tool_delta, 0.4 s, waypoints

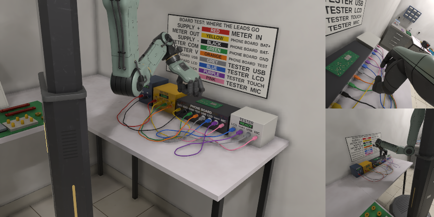R 135 478 1333, 10 99 11, 75 0 -66, 18, tips 22 30 129, 23 83 130, 7 53 90, -13 48 80. Base. Camera 643, 1 38 93, 100 -3 0

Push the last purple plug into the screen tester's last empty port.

R464403474506513477501t500499500i500500500m500500500r500500499 B500500500
